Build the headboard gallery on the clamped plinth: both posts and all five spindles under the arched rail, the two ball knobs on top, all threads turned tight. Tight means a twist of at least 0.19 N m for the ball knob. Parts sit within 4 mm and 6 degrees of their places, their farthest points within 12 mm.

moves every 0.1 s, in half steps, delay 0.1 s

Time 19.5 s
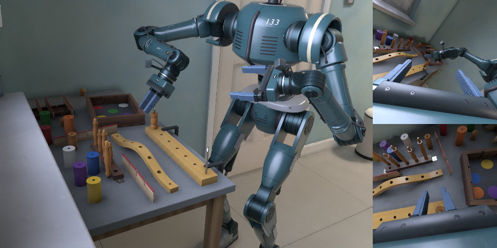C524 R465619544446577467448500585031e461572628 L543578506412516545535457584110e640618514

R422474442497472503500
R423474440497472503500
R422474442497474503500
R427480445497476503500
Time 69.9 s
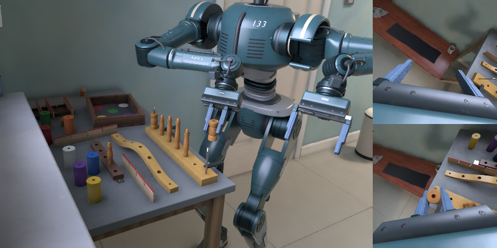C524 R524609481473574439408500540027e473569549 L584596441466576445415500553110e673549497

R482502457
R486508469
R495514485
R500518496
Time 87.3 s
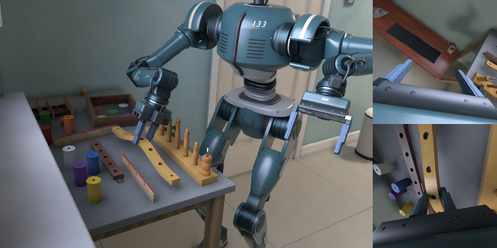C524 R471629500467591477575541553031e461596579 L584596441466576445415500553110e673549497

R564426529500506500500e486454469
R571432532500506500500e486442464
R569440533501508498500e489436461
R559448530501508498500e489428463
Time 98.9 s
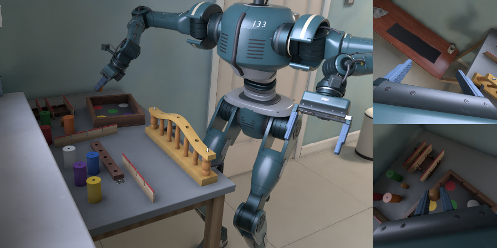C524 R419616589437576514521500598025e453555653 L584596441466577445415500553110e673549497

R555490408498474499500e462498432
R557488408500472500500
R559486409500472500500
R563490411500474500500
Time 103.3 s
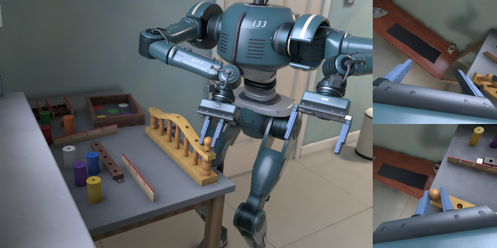C524 R521617474471577443411500545025e476561545 L584596441466576445415500553110e673549497

hold
R499502502500498500500
hold
hold
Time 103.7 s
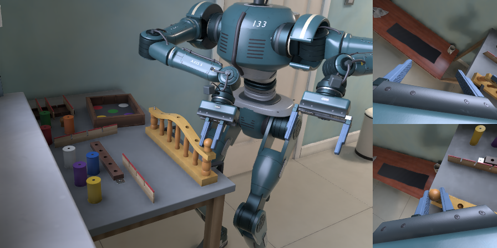C524 R521617474472577443410500544025e476561546 L584596441466576445415500553110e673549497

R499502502500500500519
hold
hold
hold
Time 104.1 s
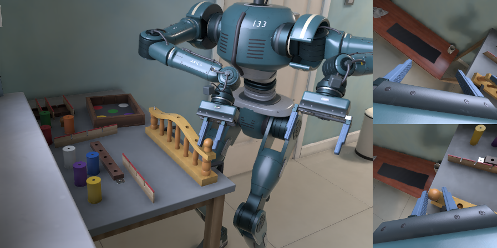C524 R521618474472577443410500544040e475561546 L584596441466576445415500553110e673549497

R501498498
R501488503
R502472507
R503446514
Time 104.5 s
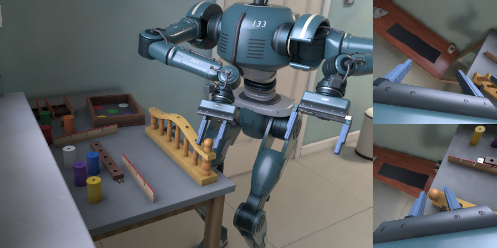C524 R521616475472577443410500544044e475561546 L584596441466576445415500553110e673549497

R498428521503502499500
R465450534504508495500
R431484544507514492500
R411506551508516490500
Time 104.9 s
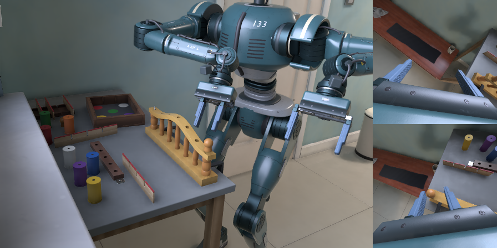C524 R517605481472579445412502548044e471555548 L584596441466576445415500553110e673549497

R408514554508516490500
R407516558509518488500
R407516556509518488500
R405516556511518489500
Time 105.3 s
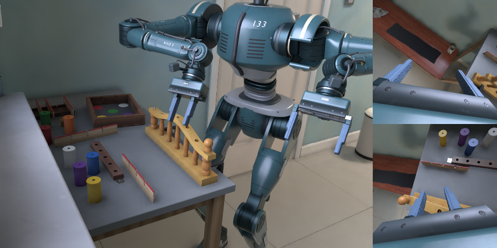C524 R497607493472584454419505559044e456556563 L584596441466576445415500553110e673549497

R405514556511516489500
R407514556509516488500e461494584
R407516556508518490500
R408514554508518490500
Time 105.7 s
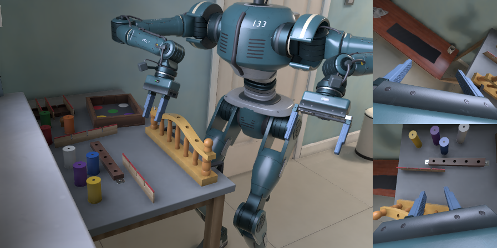C524 R476611505474589463428508569044e446556582 L584596441466576445415500553110e673549497

R407514556509518488500
R407514556511518489500
R407514556511518489500
R410514555508516490500
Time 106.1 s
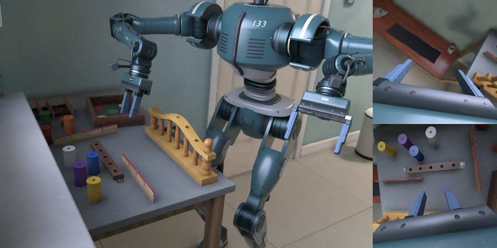C524 R456614518478594473439508579044e441557600 L584596441466576445415500553110e673549497

R409514557508516490500
R407514556509518488500
R407514556509518488500
R407514556510518491500
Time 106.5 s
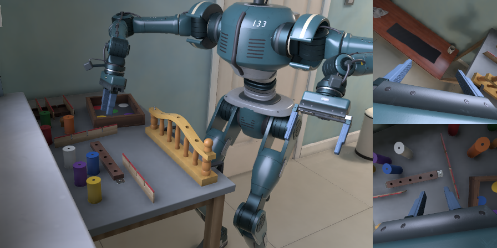C524 R436617530483597481450508586044e440557613 L584596441466576445415500553110e673549497

R407514556510518491500e501492524
R410512555509518488500
R408512554508518490500
R409514557508516490500
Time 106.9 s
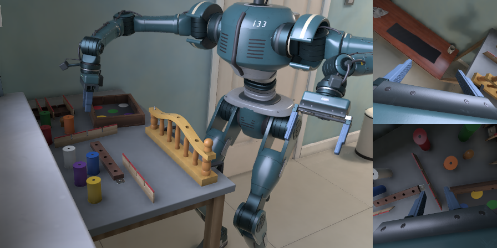C524 R416620542490599490463506593044e441556619 L584596441466576445415500553110e673549497

R409514557511516489500
R409512557511518489500
R413514552508518490500
R429530543507512494500
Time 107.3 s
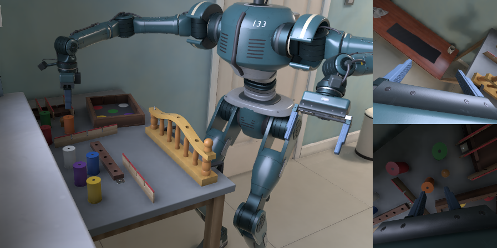C524 R397622555497600497475502597044e441558618 L584596441466576445415500553110e673549497

R452546531505508498500
R475544514
R492534503
R498518499500500500500
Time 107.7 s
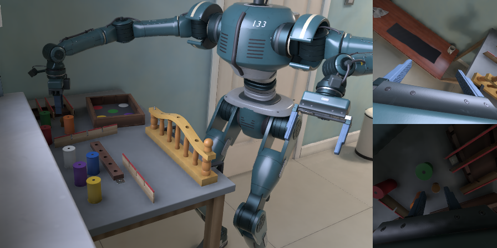C524 R388631560500600500480500598044e441562611 L584596441466576445415500553110e673549497

hold
hold
hold
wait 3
R510502502 L497496501502496501460
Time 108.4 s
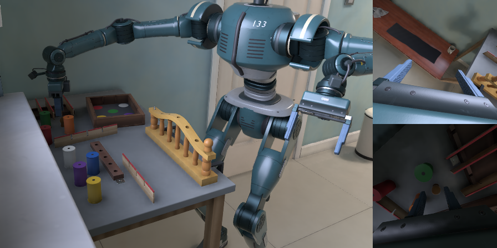C524 R388632560500600500480500598044e441563610 L584596441466576445415500553110e673549497

R518508505e501492520 L492494505504490501460
R515526506 L479496511507478503460
R508542501 L466500517512466507460
R504548500 L455504521516456508460
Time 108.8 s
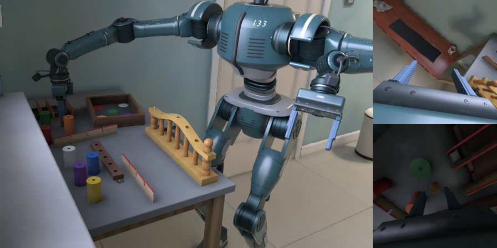C524 R390636561500600500480500598044e441562613 L580595443471578445410496543082e670550493

R502540501 L452506524518452509466
R500530500 L451504526518452509500
R500522500500500500460 L453504527519450507500
R500512500500500500460 L451506528519450507500
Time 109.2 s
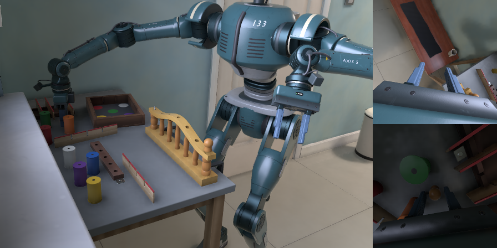C524 R391644561500600500480500598044e441566611 L570596449484584448401486507046e656556478

R500502500500500500460 L451506528518450509500e409514452
R500486500500500500467 L451504528518450509500
R500472500 L451504528518450509500
R506450500 L450506530518450509500
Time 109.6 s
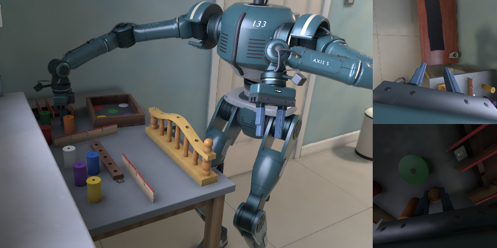C524 R391643561500600500480500598025e441567611 L558597455496590457407481468043e636560467

R515434499 L450506530518452509500e424494481
R533422498 L450504530518452509500e433476485
R550422498500496500500 L448502529518450509500e436470488
R563444499500484500500 L447504531520450510500e441476492
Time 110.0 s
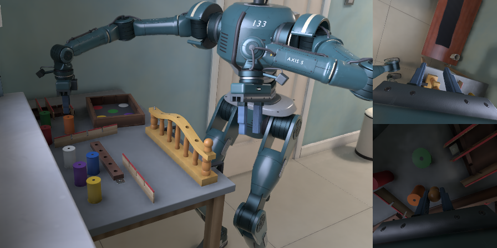C524 R396628561500600500480500598025e441561617 L547598461503595469427481434043e620560463

R570472497501472498500 L447504531520450510500e448480495
R581484495501466498500e506486534 L445504530518452509500e452484496
R592484495501464498500 L445504530518452509500e451492500
R598484495499464497500 L445504530518450509500e452508503
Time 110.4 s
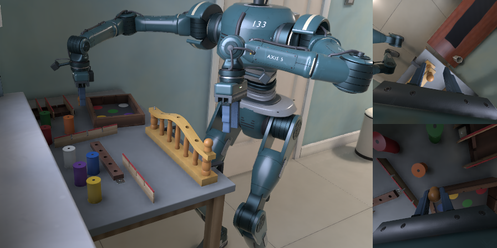C524 R412622560499600500460499592025e442557627 L535599468505599485457488410043e607555462

R600484496499464497500 L448504529518452509500e455514504
R600484496501464498500 L456510526514460508500
R600484496501466498500 L467516519510470506500
R598482495501466498500 L481522510507484505500
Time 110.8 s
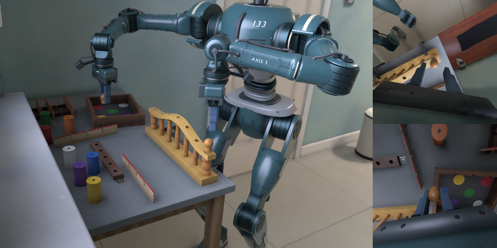C524 R434618559500600500437500577025e443555632 L525601474501600498489498401043e598557462

R598482495501464498500 L492524503
R598484495500464500500 L500516500
R600484496500464500500 L502506501500500500500
R598482495501466498500
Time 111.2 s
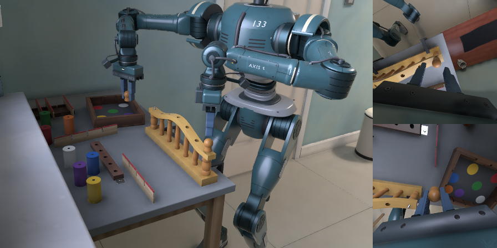C524 R456614558499600500418499558025e443555632 L523605475500600500494500400043e597560463

R597484495501466498500 L500500500
R585488497501468498500e490490460
R568494496499474497500e494490466
R544506498499484497500e496502477
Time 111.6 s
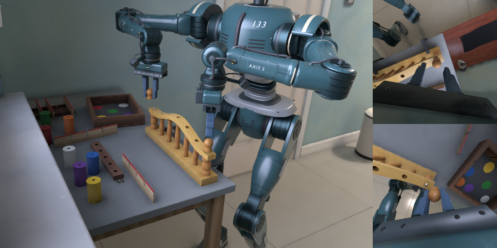C524 R475611557500600500407499536025e441554625 L523605475500600500494500400043e597560463

R520518499
R504516500
R500506500
hold
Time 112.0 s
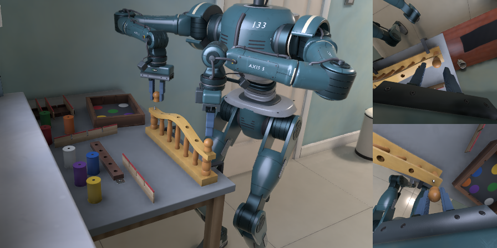C524 R479614557501600500405501532025e441555621 L523605475500600500494500400043e597561463

hold
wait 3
R495506490 L499512497
R492512482 L500526496500500500492
R494514483 L500542496
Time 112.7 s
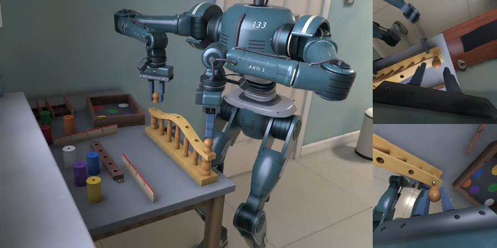C524 R478615556501600500405501532025e441555621 L523607474500600500494500400043e597561463

R495514485 L500546496e501514503
R497514492 L501542498
R499516497 L501532498
R500516500 L502518501
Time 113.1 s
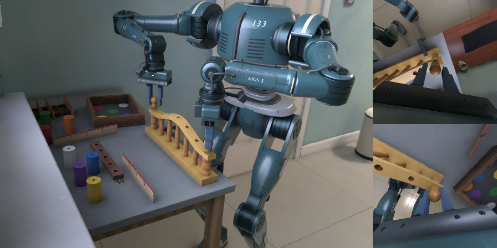C524 R478618553501600500405501532025e441556618 L523616474500600500494500400035e597564463

R500514500 L500504500
R500510500
hold
R500508500500500500500
hold
